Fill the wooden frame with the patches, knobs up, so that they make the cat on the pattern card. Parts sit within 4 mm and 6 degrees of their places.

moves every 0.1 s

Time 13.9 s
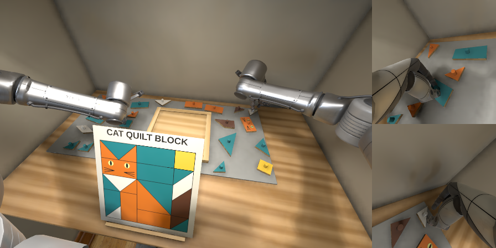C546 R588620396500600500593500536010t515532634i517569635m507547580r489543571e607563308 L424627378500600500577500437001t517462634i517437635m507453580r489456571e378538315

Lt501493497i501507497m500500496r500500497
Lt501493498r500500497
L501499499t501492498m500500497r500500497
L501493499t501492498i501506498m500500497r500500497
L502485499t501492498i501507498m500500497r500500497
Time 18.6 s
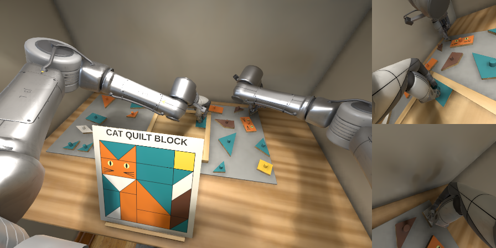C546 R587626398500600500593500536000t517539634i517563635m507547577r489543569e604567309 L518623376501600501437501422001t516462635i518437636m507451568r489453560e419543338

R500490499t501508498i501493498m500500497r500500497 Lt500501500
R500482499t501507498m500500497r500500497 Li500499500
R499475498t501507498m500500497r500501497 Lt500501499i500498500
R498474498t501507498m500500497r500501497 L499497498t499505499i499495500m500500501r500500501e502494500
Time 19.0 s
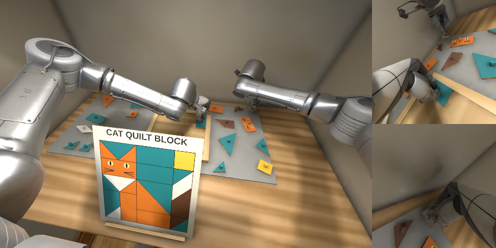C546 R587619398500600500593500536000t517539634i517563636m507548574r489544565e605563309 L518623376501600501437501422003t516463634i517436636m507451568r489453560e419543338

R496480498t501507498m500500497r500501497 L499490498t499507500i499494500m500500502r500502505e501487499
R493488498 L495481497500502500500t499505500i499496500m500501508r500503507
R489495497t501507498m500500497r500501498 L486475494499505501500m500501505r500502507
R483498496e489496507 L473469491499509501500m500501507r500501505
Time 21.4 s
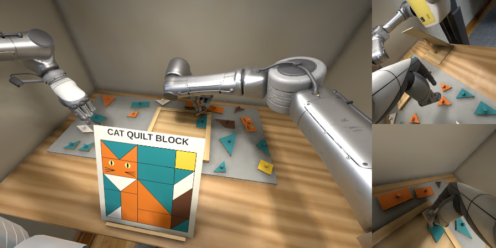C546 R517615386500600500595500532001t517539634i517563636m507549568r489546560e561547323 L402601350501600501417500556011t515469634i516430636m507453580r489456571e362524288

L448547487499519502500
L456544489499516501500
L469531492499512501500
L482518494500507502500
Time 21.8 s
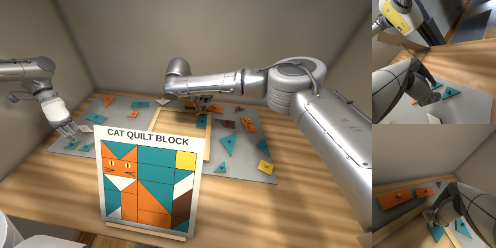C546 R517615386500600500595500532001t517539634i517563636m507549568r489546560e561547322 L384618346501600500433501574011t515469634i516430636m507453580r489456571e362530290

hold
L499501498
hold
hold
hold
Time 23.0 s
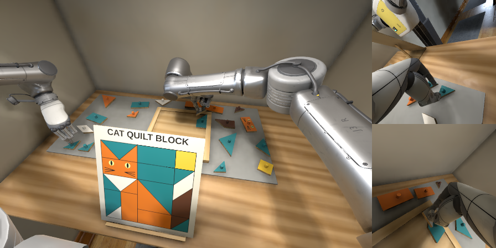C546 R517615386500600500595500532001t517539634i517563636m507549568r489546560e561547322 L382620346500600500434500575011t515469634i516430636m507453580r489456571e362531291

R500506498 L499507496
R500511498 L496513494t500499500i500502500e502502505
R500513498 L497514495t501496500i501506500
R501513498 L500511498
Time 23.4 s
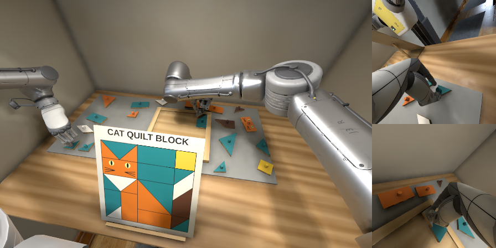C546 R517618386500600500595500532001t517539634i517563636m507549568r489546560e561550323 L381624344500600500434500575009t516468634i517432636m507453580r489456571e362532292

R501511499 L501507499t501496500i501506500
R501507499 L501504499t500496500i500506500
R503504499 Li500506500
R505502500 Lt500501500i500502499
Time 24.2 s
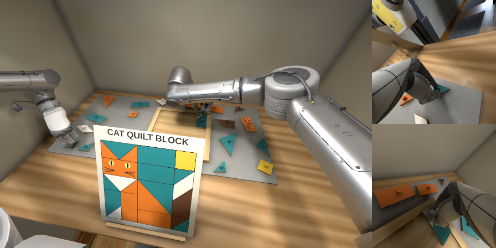C546 R519622387500600500595500532001t517538634i517563635m507549568r489546560e561552322 L381626344500600500434500575001t516463634i518440635m507453577r489456569e362533292

L501493499t500491498i501508498m500500497r500500497
R501501498t500499500i500501500 L502485499t500492498m500500497r500500497
Rt500499500i500501500 L507477501500494500500t500492498m500500497r500500497
R501499498t500497500i500503500 L513471505500486500500t500492498m500500497r500499497
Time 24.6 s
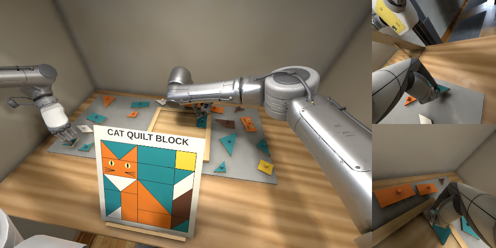C546 R519623387500600500595500532004t516537634i517565635m507549568r489546560e561553322 L382620345500600500432500573001t516463634i517439636m507452574r489456565e361531290

R500493499t499495500i499505500m500499503r500499503 L524463512500476500500
R502487500r500499506 L534458517500467500500t500492498m500500497r500499497
R510484501m500499508r500499506 L539455520500462500500t500492498m500500497
R520485504m500500505r500499506 L540454521500461499500t500492498m500500497r500499498
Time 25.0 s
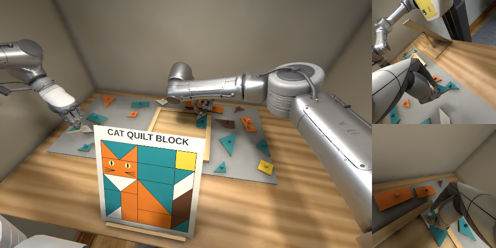C546 R520618387500600500595500532010t516532634i516570636m507547572r489545566e563550322 L395603352499600499407499535001t516463634i517439636m507452570r489455562e360525284

R539492509500499500500m499500504r500499505e525490498 L541454521501461499500t500491498m500499498e499484486
R557498515m499500502r500499504e536493496 L540456520501461499500t500491497r500499499
R567500517500498500500m500500502r500499502e542496493 L538465519501462499500t500492497
R568500517m500500502e539498492 L536477518501465500500t500492498i502509497m500500499
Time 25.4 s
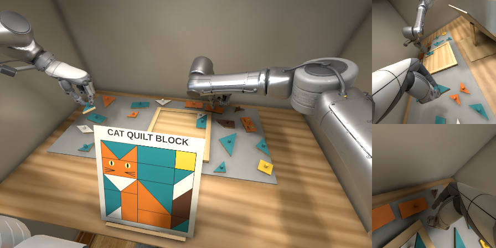C546 R542616393500600500594500534011t516532634i516570636m507547577r489544571e578547321 L411585361499600499402499479001t516463634i517439636m507451568r489454560e359519279

R567501516500499500500m500500502e535498491 L532487517501468500500t500492498
R562502515501499500500m500500502e529500492 L529492515502471499500t500492498
R547508511501499500500m500500502e520505494 L526497513502474499500t500491497
R531513507e510507497 L525499512502476500500t500491497
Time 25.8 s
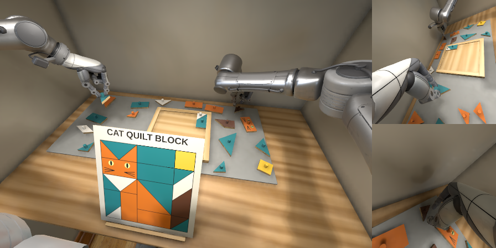C546 R567617400500600499594501535010t515532634i516570636m507547579r489543571e591547317 L424581368499600498421498439001t516463634i518440636m507451567r489454560e360517280

R514512502 L524503511502477500500t500492498
R504504500 L524504511502477500500t500492498
L524506511501477500500t500492498
L525509511501477500500t500491497
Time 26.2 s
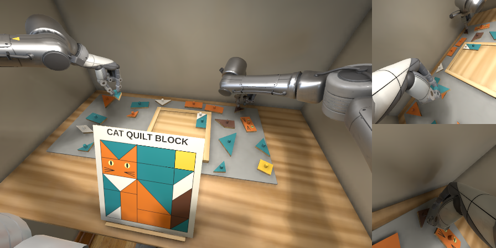C546 R571619401500600500594500535010t515532634i516570636m507547580r489543571e593548316 L434581374500600498447498415001t516463634i518440636m507451567r489454560e363517286

L527512512501476500500t500491497
L528516514501473500500t500491498
L532522516502469501500t500492498
L536528518502466501500t501492498
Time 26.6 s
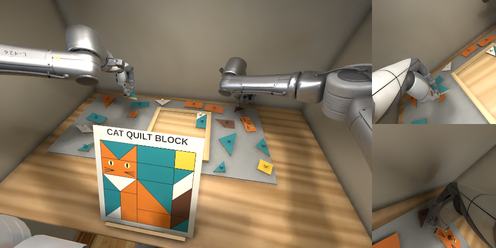C546 R571619401500600500594500535010t515532634i516570636m507547580r489543571e593548317 L445588380500600499485499401001t516463634i518440636m507451567r489454560e372520301

R501501499 L539533519501463501500t501491497e551512559
L541538520501461501500e562515560
L541542520501462501500t501492498e570522557
L537545518501464501500e570527548
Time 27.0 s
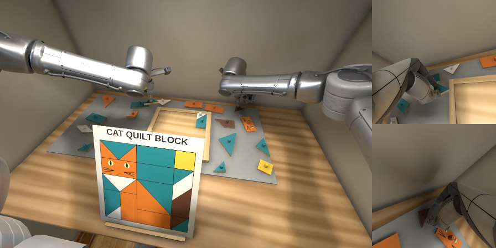C546 R571620401500600500594500535010t515532634i516570636m507547580r489543571e592548316 L462603389501600499540499408001t516463634i518440636m507451567r489454560e395526325

L529536512501472501500
L519524507501482502500
L509512502501492501500
hold
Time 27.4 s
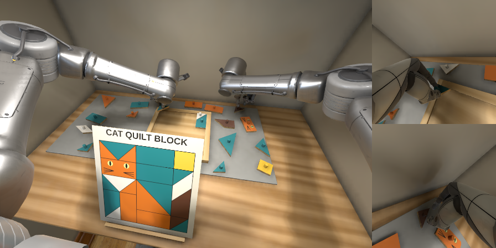C546 R570620400500600500594500535010t515532634i516570636m507547580r489543571e592548316 L470614393500600499565499424001t516463634i518440636m507451567r489454560e412534334

L500501499
hold
hold
hold
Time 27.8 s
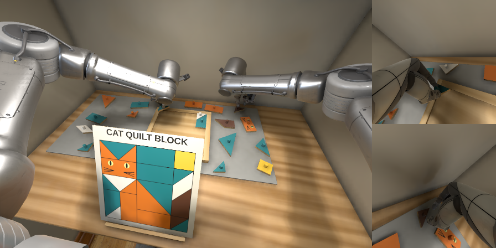C546 R571620401500600500594500535010t515532634i516570636m507547580r489543571e592548316 L471615393500600500565500424001t516463634i518440636m507451567r489454560e412534334

R499507503 L499506500
R497513507t500501500i500498500 L498512501501499500500
R498515505t501504500i501495500 L498515501
R500512501i501494500 L500514499
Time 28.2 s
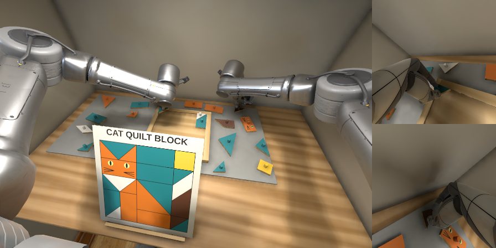C546 R570624403500600499594500535008t516533634i517568636m507547580r489543571e589552317 L470619394500600500566500425001t516463634i518440636m507451567r489454560e412537335

R500508498t500504500i500494500 L501510498
R500504498t500504500i500494500 L501507498
Ri500494500 L499504500
Rt500500499i500498499 L498503502
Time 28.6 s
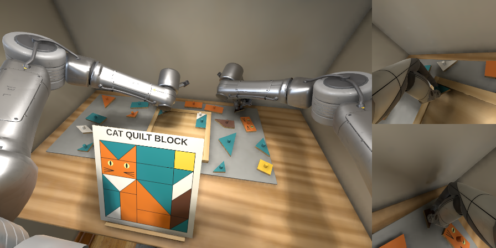C546 R570626403500600500594500535002t516537634i517563636m507547580r489543571e589553317 L470622394500600500566500425001t516463634i518440636m507451567r489454560e412539335

Rt500504499i501494498m500500499r500500499 L498502502
Rt501509497i502491496m500500496r500500497 Lt501493498i500506498
Rt501509497r500500497 L500501499t500498499i500502499
Rt501509497m500500497r500500497 Lt500501500i500499500
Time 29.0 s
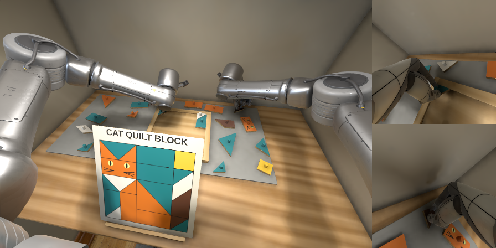C546 R570626403500600500594500535001t516537634i518561635m507547577r489543568e589553317 L469623395500600500566500425002t516464634i517439636m507451567r489454560e412540335

R501494499t501508498m500500497r500500497
R499485498500499500500t501508498m500500497r500500497 L500501499i500499500
R490477494500493500500t501508498m500500497r500500497 Lt500501500i500499500
R477473489500485500500t501508498i501492498m500500497r500501497 L500500499t500503500i500496500
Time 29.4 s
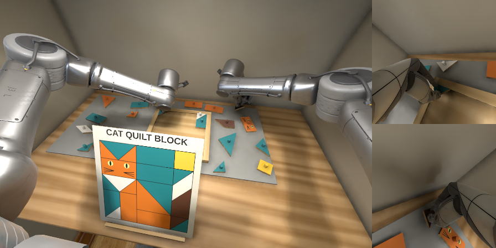C546 R568620402500600500592500540001t516537634i518561635m507547573r489544565e591549317 L469623395500600500566500425004t516465634i518438636m507451567r489454560e412540335

R461476483500474500500e512479495 L500493499t499506500i499490500m500501503r500501503
R447483478500465500500t501508498m500500497r500501497e510479495 L500485499t499505500m500501505r500502506
R440492474500460500500e508488496 L497477501t500502500i499496500m500501508r500503507
R437497474499459501500t501508498m500501497r500501498e504495498 L492472504499500500500t500498500m499501507r500501506
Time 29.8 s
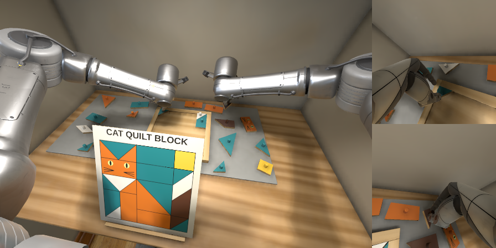C546 R547612394501600501563499577001t516538634i518561636m507548570r489545561e596541315 L469617395500600501566500425013t515471634i517429636m507453573r489456566e411536335

R436500474499458501500e500498500 L482463514m499499504r500500505
R436501474500458501500e497498501 L472458522m500500502
R437501474500458502500e494498502 L468454526m500500502r500500502
R437501474499458501500 L469456525m500500502
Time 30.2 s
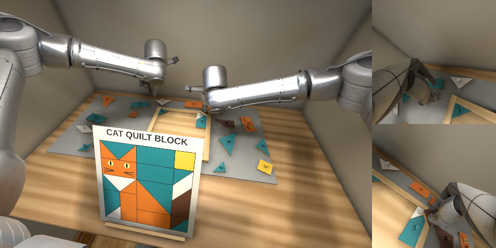C546 R520612383501600500506500600001t516538634i518561636m507549568r489546560e594540315 L458599404500600500566499425011t515468635i517430636m507453577r489456571e406527330

R436501473499458501500 L477465519m500500502e496484494
R436501473500458502500 L485476512m500500502
R438500474500458502500 L493488505
R443501476500461502500e470493508
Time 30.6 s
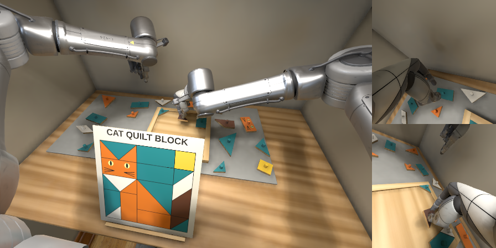C546 R492613372501600500446501584001t516538634i518561636m507549568r489546560e586540318 L451588410500600499566499425011t515468635i517430636m507453580r489456571e403523328

R456504482500471502500
R472507488500481501500
R487505493500490501500
R496502497
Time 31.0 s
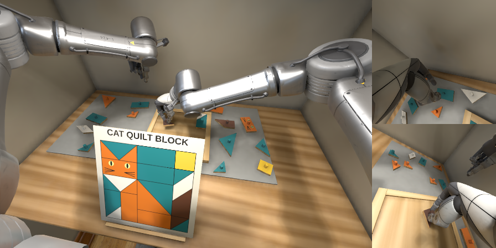C546 R479614367501600500423501563001t516538634i518561636m507549568r489546560e578538320 L451588410500600500566500425011t515468635i517430636m507453580r489456571e404523328

hold
hold
R501507499500502501500 L500500499
R501513499500504501500
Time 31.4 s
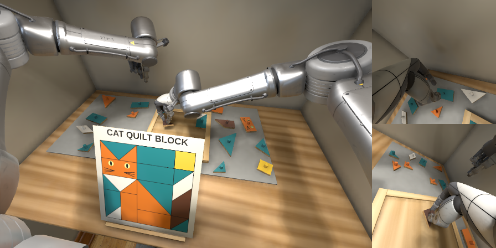C546 R478615367500600500423500563001t516538634i518561636m507549568r489546560e578540320 L451588410500600500566500425011t515468635i517430636m507453580r489456571e404523328

R502515499
R501514498500501500500 L502501498500501500500
R500511498 L502501497500503500500
R500507499 L502501496500504500500
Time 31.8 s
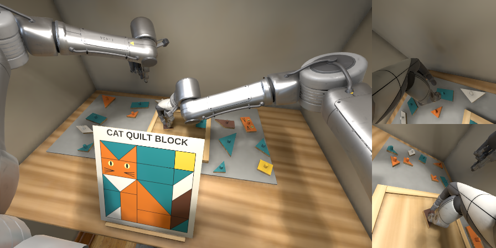C546 R478621367499600500425500566001t516538634i518561636m507549568r489546560e578545320 L451589410500600500564500423011t515468635i517430636m507453580r489456571e403523328

R501504499 L502502495500504501500
L503503495500506500500
R502502499 L505503494500508500500
R501502499t502506498i501494498r500501500 L505504493500510500500
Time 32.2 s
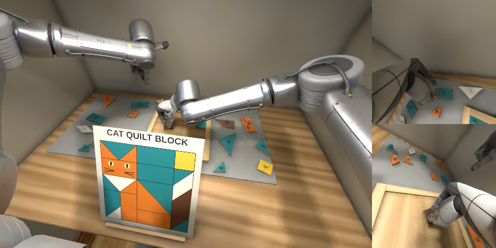C546 R479622367499600500425500566001t516538634i518561636m507549568r489546560e578546320 L452590408500600499557500418011t515468635i517430636m507453580r489456571e401523327

Rt500502499i500498499 L506505491501512500500
R500502498t500499500i500501500r500499500 L507506489501515500500
Rr500499500 L508508487500518500500
Rt500499500i500501500 L510509485499521499500
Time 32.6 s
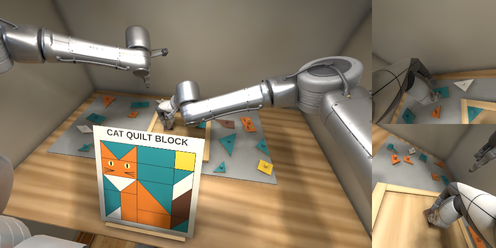C546 R478623367499600500425500566003t516536634i518563636m507549568r489545560e578547321 L455593404499600500537501407011t515468635i517430636m507453580r489456571e396525324

Rt500499500i500501500 L511510484500525499500e485503491
R501499499t500497500i500503500 L512512481500528500500e484503490
R501493499t499495500i499507500m500499503r500499503 L514514478500532500500e483505489
R503487499500501500500m500497505r500499506 L515516477499536499500e483506489
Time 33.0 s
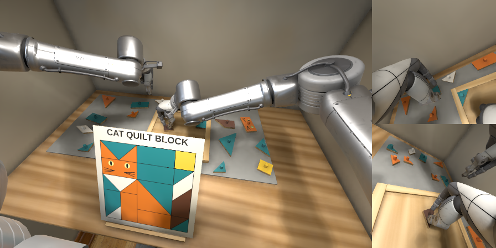C546 R479622367499600500425500566008t516533634i518566636m507548569r489545561e578545320 L460597396499600500496500400011t515468635i517430636m507453580r489456571e388526320

R512484500500505500500t500498500m500499508r500498507 L517517475499539499500e485505490
R525484502500510500500m500500505r500499506 L517517474500539499500e491501493
R546491505500521500500m500500503r500500505e531494491 L518517474500539499500e494499495
R563498507500532499500m500500502e539501488 L518516474499539499500
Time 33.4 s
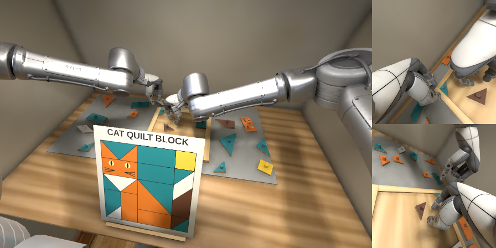C546 R490615369499600500438500578011t515531634i517570636m507547576r489543569e587542318 L468605386499600501442500419011t515468635i517430636m507453580r489456571e384527317

R572501508499538500500m500500502r500500502e539504486 L517515476499536499500
R573502508499540500500m500500502e536503485 L515513479499532499500
R572502508500540499500m500500502e530501486 L512513482499528499500
R572501509500540498500m499500502e526499487 L511512483499526500500
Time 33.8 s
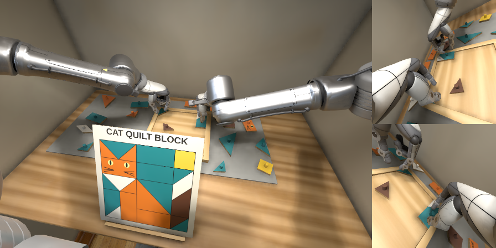C546 R520615372498600500491500600011t515531634i517570636m507546578r489543571e603543311 L473610377500600500410500456011t515468635i517430636m507453580r489456571e386524318

R571501509499539498500m499501502e519497489 L511511483500526500500
R567503507499537499500e516497490 L512512482499526500500
R551509505500528499500 L510510485499521500500
R533514503500518499500 L508507489499515500500
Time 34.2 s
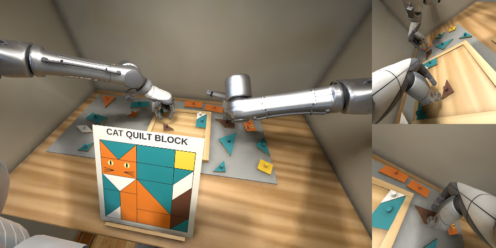C546 R545616376498600500538501592011t515531634i517571636m506547580r489543571e612543306 L477614371500600500401500488011t515468635i517430636m507453580r489456571e388530322

R516512501500509498500 L504505493499508500500
R504504500500503499500
R500501499
L500500499500500500500
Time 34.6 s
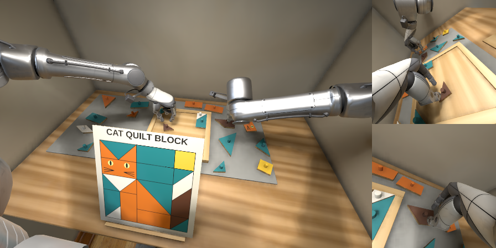C546 R551619376499600500549500587011t515531634i517571636m506547580r489543571e612545306 L479616369500600500400500498011t515468635i517430636m507453580r489456571e389532322

hold
hold
L501508495
L501515491t501497500i500503500
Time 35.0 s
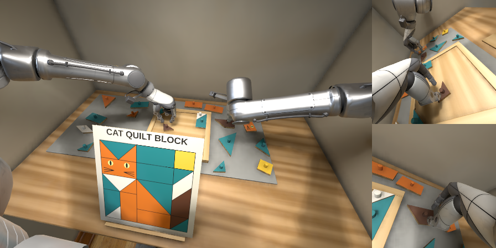C546 R551619376499600500549500587011t515531634i517571636m506547580r489543571e612546306 L479618368500600500400500499011t515468635i517430636m507453580r489456571e389533322

L500515493t501494500i500506500
L500512497i500506500
L501508499t501495500i501507500
L501505499t501495500i501506500
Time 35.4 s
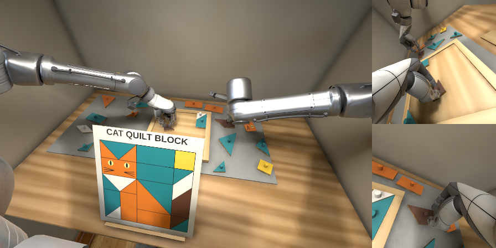C546 R551619376499600500549500587011t515531634i517571636m506547580r489543571e612546306 L479622367500600500400500499002t516463635i517437636m507453580r489456571e389535323

Lt500499500i500504500
Lt500495498i500506498m500500499r500500499
L500502498t501490496i501510496m500500496r500500497
Lt501490496i502509496
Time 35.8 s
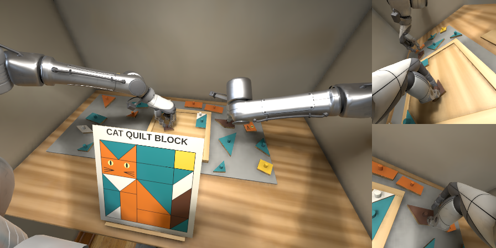C546 R551619376499600500549500587011t515531634i517571636m506547580r489543571e612546306 L479623367500600500400500499000t516462634i517439636m507453577r489456569e389536323

Lt501489497i502510497m500500497r500500497
L500500499t501490497m500500497r500500497
L500494499t501490498m500500497r500500497e503494501
L500486499500499500500
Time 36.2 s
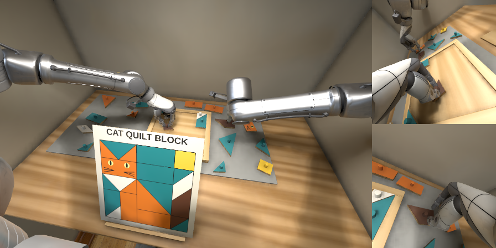C546 R551619376499600500549500587011t515531634i517571636m506547580r489543571e612546306 L479621367500600500400500498000t516462634i518439636m507453574r489456565e389534323

L500477501500494500500t501490498m500500497r500499497
L499474505500488501500
L498483510500482501500t501490497m500500497r500499497
L498494513500477500500t501490497m500500497
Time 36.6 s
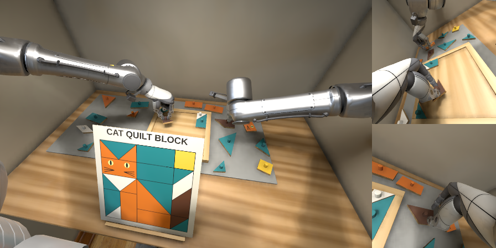C546 R551619376499600500549500587011t515531634i517571636m506547580r489543571e612545306 L478613371499600499403499477000t516462635i518438636m507453571r489455562e388527321

L498500514501476500500t501490497r500499498
L498501512501477500500t501490497m500499498
L498501512501477500500
L498500513501475500500
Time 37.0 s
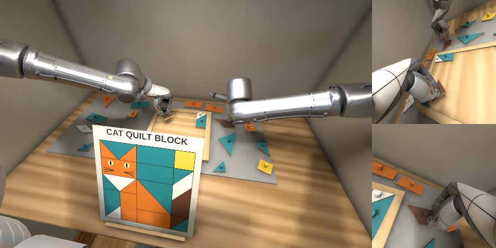C546 R551619376499600500549500587011t515531634i517571636m506547580r489543571e612546306 L477612377499600499417499445000t517462635i518438636m507452568r489454561e388526320

L497501516501471500500
L496501519501467500500
L495501521501464500500e507516509
L496502520501464500500e513513512
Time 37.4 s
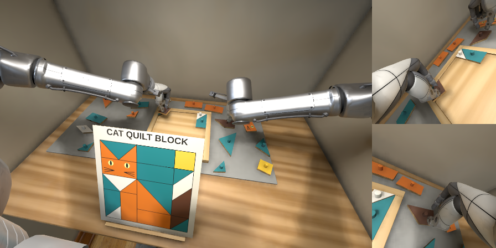C546 R551620376500600500549500587011t515531634i517571636m506547580r489543571e612546306 L475612385500600499453499412000t517462635i518438636m507452568r489454561e388533322

L497505515502472500500e513511511
L498508510502482500500e511510509
L499506505501491501500e507506506
hold
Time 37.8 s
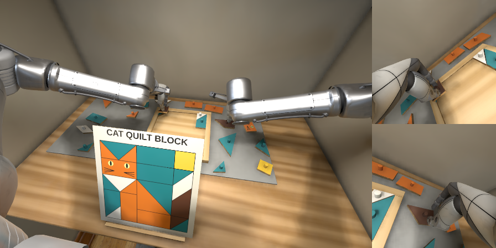C546 R551620376499600500549500587011t515531634i517571636m506547580r489543571e612546306 L474615389500600500475500403000t517462635i518438636m507452568r489454561e391537325

hold
hold
R497507502 L500507499500501500500
R495514504t500501500i500497499 L499513499
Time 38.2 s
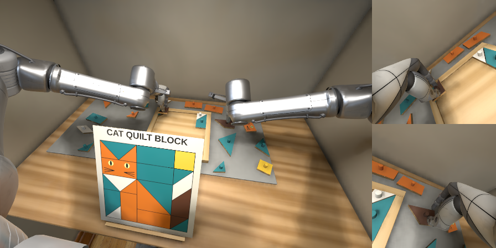C546 R551622377499600500549500587011t515531634i517570636m506547580r489543571e611547307 L474617389500600500474500403000t517462635i518438636m507452568r489454561e391538325

R496515503t501504500i500493499 L499515500500501500500
R498512500i500494500 L500513500
R500508498t501504500 L501510498
R501505498t500503500i500496500 L501507498
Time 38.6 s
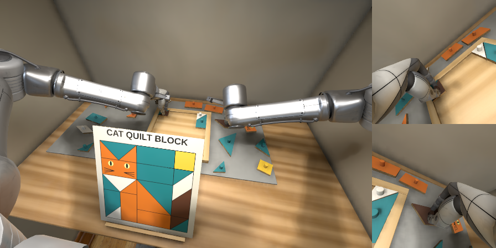C546 R550626378500600500549500587004t516536634i517564636m506547580r489543571e610550308 L474622389500600500474499404000t517462635i518438636m507452568r489454561e392542325

Rt500503500i500495500 L499504500
Rt501503500i501495500 L498502501
Rt500501500i501497499 L498502501
Rt500506498i501493497m500500498r500500498 Lt502493498i501508498r500499500
